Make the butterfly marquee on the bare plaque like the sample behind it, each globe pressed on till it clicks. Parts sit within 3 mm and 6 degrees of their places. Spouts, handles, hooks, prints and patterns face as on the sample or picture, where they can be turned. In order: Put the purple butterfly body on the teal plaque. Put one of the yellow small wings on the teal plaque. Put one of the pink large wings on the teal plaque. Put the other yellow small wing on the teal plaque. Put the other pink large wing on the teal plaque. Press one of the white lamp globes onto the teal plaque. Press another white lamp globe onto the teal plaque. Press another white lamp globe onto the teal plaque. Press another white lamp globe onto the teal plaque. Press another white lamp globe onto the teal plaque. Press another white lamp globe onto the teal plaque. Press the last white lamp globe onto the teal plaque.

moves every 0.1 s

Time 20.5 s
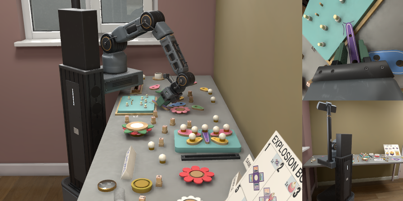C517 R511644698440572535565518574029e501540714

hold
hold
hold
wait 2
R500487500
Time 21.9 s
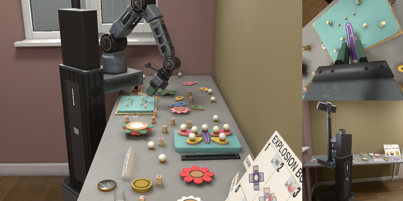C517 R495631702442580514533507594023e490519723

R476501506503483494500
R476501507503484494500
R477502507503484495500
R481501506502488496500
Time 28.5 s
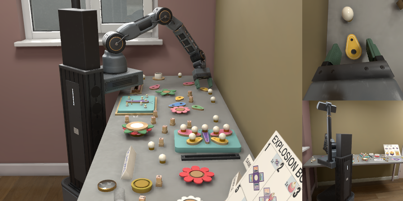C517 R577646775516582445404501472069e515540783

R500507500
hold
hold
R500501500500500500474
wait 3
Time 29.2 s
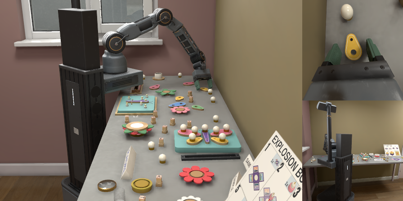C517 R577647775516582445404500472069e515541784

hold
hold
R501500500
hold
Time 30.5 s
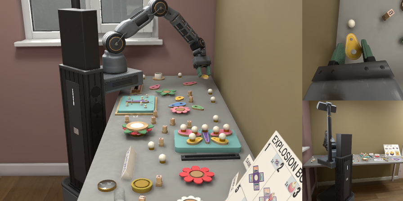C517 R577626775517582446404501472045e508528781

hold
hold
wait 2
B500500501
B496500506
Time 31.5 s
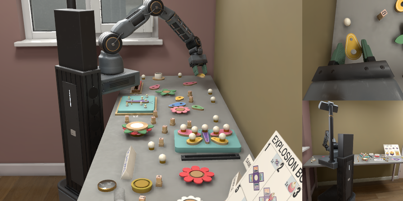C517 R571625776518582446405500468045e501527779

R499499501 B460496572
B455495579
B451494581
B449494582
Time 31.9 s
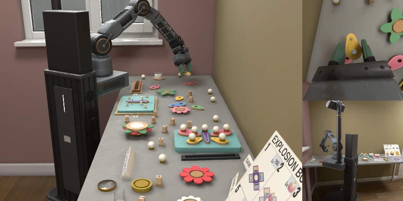C517 R551625789528582451413500451045e480527778

B447493582
B446493580
B446494577
B448494571
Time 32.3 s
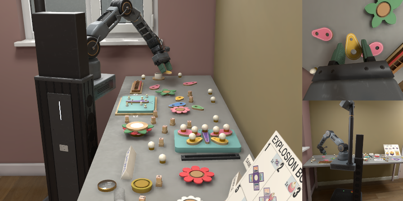C517 R519625799541582460430501429045e456527770

B452494567
B457495559
R501501500 B462496548
B468496539
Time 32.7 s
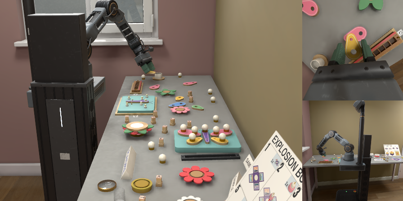C517 R494625800548582469445501416045e439527759

B475497531
B482497520
R501500500 B490498508
R502500500 B496498501
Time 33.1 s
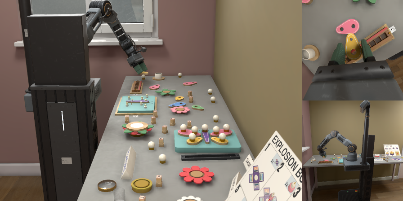C517 R485625798550582473452501412045e433527753

B495498499
B489498501
R499499498 B481498500
B474498495
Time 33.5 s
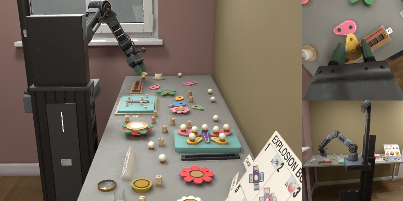C517 R483625794550582474453500412045e431527748

B467498490
B461499487
B456499486
B450500487
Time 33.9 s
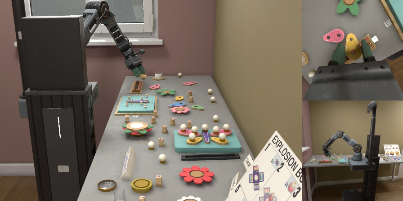C517 R483625777551582474454500411045e431527732

B445500488
B441501489
B438501490
B435502491
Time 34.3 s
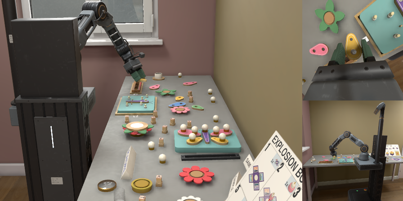C517 R483625751550582474453500412045e431527705

B433502492
B431502494
B429502496
B429502497
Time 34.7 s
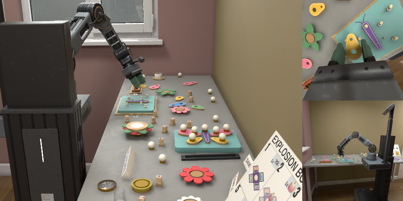C517 R483625719550582473452500412045e431527674

B430502499
B431502500
B433502501
B435502502
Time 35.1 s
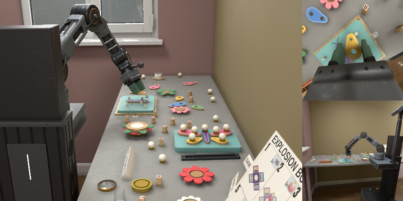C517 R483625687550582473451501413045e430527643

R500500501 B438502504
B442501504
B446501505
B451501504
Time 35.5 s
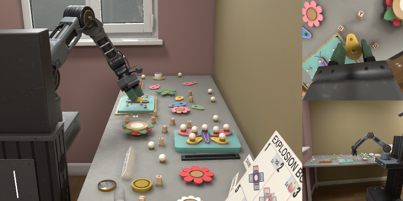C517 R482625661550582473452501412045e429527617

B457501503
B462501502
B468501502
B475501503
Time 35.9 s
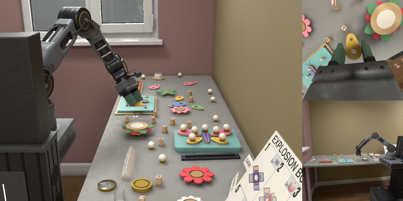C517 R481625644550582473452501413045e428527600

B482501503
B488501503
hold
hold
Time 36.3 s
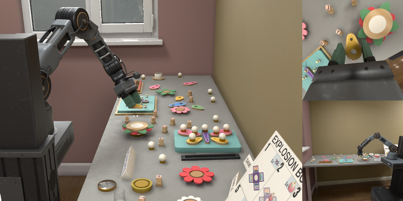C517 R480625639550582473452501412045e427527594

hold
hold
hold
hold
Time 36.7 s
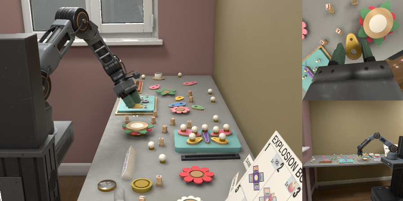C517 R480625639550582473452501412045e427527595

hold
hold
hold
R499500505500496500500 B500500500
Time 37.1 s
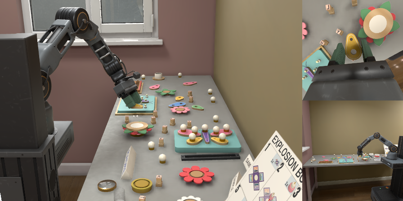C517 R480625639550582473452501412045e428527594

R498500510500492500500
R497501516500488500500
R497501519500485500500
R496500520500483500500
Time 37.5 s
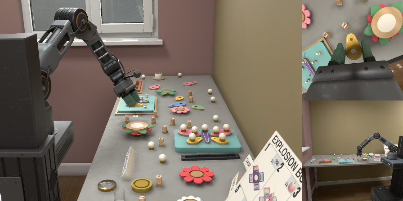C517 R479625645554582482468500405045e426528596

R496500520500482500500
R496500519500482500500
R496501518500482500500
R496501518501482500500
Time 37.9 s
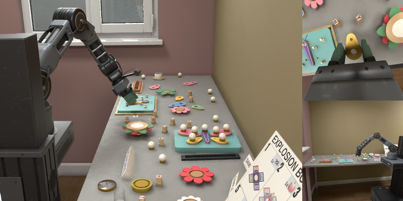C517 R478626654557582497495500400045e425528596

R497500518501482500500
R497500518500482500500
R496501518500483500500
R496501518500482500500
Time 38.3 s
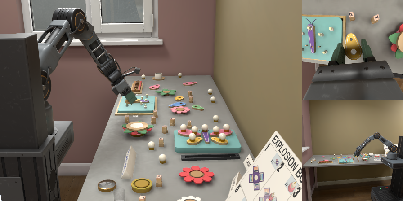C517 R476626662555582513523500403045e424528596

R496501517500482500500
R496501517501482500500
R495502518501482500500
R495502519500483499500
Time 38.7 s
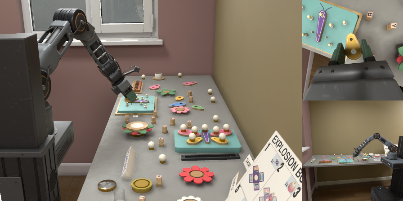C517 R474627670549582528549501413045e425529597

R495502519500483499500
R495503520500482500500
R495503522500483501500
R493505528500487500500
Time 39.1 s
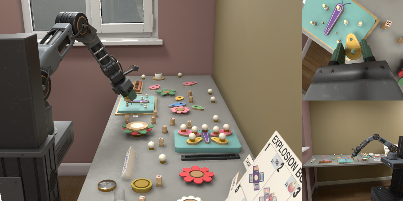C517 R472628679540583540570500429045e426532599

R492507532501491500500
R493507529500495500500
R496505521
R497503511
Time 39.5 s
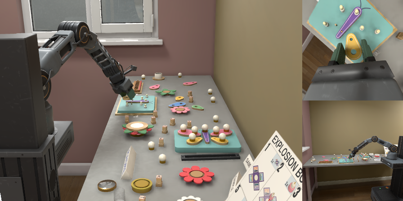C517 R469631691537583543576500435045e426541604

hold
R500500500501500500500
hold
hold
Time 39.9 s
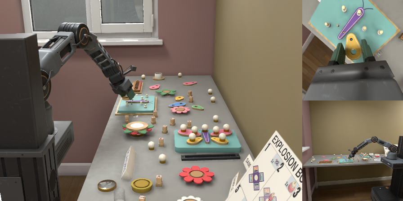C517 R469631692537582543576500435045e426542604

R501504503
R501509507500501500500
R500511506
R500511502
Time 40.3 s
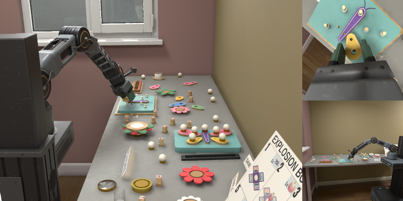C517 R469635694537582543575500434045e426546606

R500511501
R500512500
R500511500
R500510500
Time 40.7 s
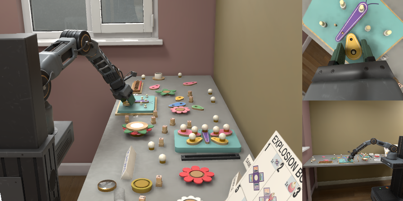C517 R469639694537582543575500434045e426549607

R500507500
hold
hold
R501500500500500500511
hold
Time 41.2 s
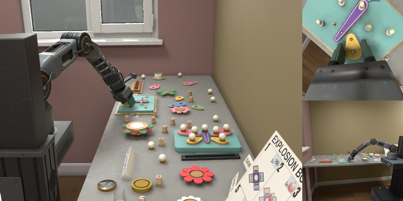C517 R469642694537582543575500434045e426551607

hold
hold
R500500500
hold
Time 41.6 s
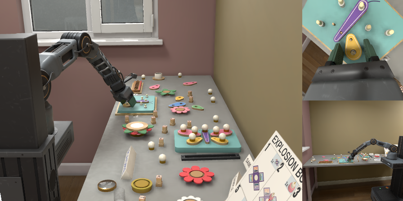C517 R469642694537582543575500434056e426551607

hold
hold
R500490500
R502479500500500500525
R510471498
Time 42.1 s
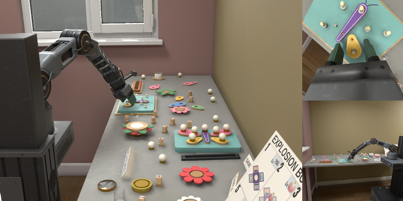C517 R469637695537582543575500434056e426548607

R520471495500501499500
R532478494501501499500
R540488493502501498500
R542498493
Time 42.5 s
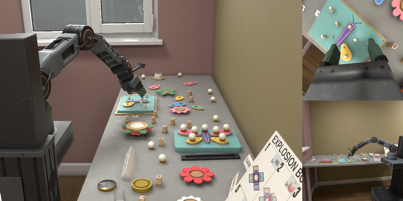C517 R482627692539581544575500433081e431544603

R538502494501501499500
R529502495501501499500
R520501496501501499500
R510500498
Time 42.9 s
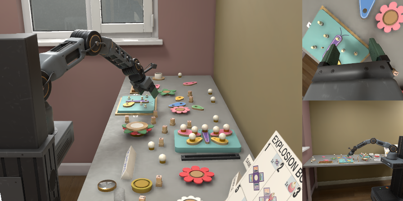C517 R495628690540580545574500433081e437549601

hold
hold
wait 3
R500500501
hold
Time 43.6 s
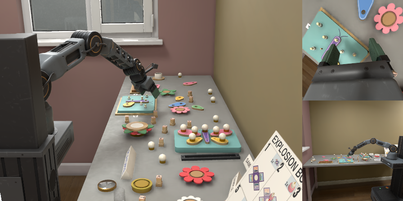C517 R496628689541580545574500432081e438549601

hold
hold
B502500500
B509500500
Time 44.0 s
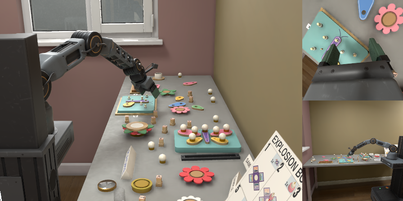C517 R496628690541580545574500432081e438549602

B520500500
B530500500
B539500499
B546500498
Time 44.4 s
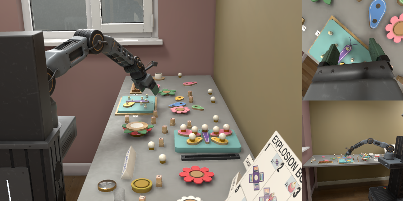C517 R496628705541579545574500433081e438549614

B553500498
B559500499
B563500500
B565500500
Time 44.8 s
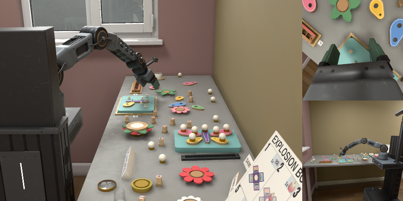C517 R497628732541580545574500433081e439549640

B566500500
B566500500
B563500501
B559500501
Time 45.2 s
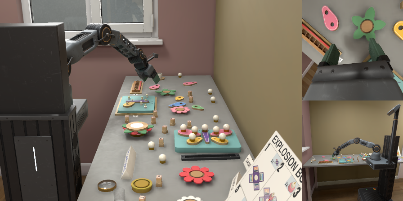C517 R498629761541580545574500433081e440549669

B553500501
B546500500
B538500500
B529500500
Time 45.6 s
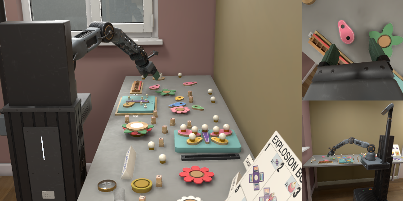C517 R498629780541580545574500433081e440549690

B519500500
B509500500
B506500498
B513500492
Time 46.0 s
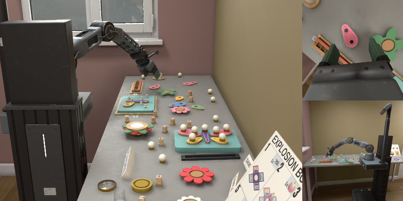C517 R499628784541579545574500432081e441549696

B526499483
B538499473
B547498467
R501500500 B554498463
